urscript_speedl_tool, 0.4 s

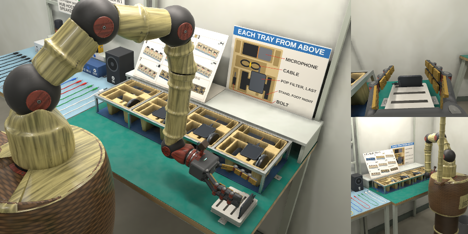R 240 732 781, 79 11 -60, -60 1 -80, 94. Base. Camera 825, 2 52 85, 100 -4 0

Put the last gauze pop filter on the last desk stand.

speedl(in_tool([-0.109, -0.002, 0.015, 0.00, 0.00, 0.00]), a=5)
rq_move(108)
set_base([0.000, 0.000, 0.000])
